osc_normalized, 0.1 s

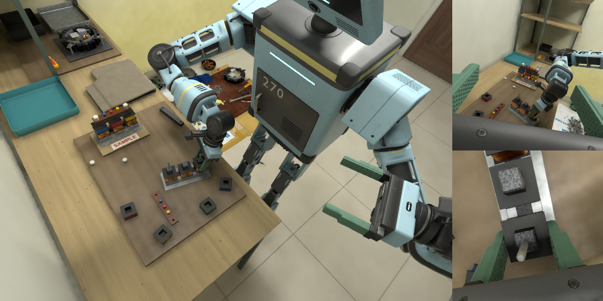R 357 -89 894, 29 -9 -95, -31 -95 0, 46. L 343 313 1306, 33 -94 -7, -94 -33 -1, 110. Base. Camera 683 326 1709, -44 -40 -81, -76 64 10

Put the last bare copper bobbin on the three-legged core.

[0.000, 0.001, -0.014, 0.000, 0.000, 0.000, 0.37, 0.000, 0.000, 0.000, 0.000, 0.000, 0.000, -1.00, 0.000, 0.000, 0.000]
